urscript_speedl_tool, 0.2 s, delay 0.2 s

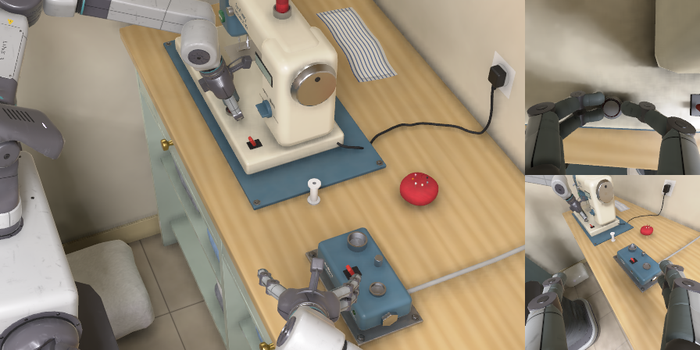R 58 1139 841, 5 54 84, 99 8 -11, 126, tips 0 -75 146, 12 74 147, -12 74 147. L -83 1351 1492, 28 94 19, 35 9 -93, 20, tips 0 19 129, 12 -18 130, -12 -18 130. Camera 1362, -1 73 69, 100 2 0

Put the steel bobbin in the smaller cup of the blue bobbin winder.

speedl(in_tool([0.000, 0.000, 0.000, 0.00, 0.00, 0.00]), a=5) # right
rq_move(0) # right
set_thumb([0.000, 0.000, 0.000]) # right
set_index([0.000, 0.000, 0.000]) # right
set_middle([0.000, 0.000, 0.000]) # right
speedl(in_tool([0.000, 0.000, 0.000, 0.00, 0.00, 0.00]), a=5) # left
rq_move(233) # left
set_thumb([0.000, 0.000, 0.000]) # left
set_index([0.000, 0.000, 0.000]) # left
set_middle([0.000, 0.000, 0.000]) # left
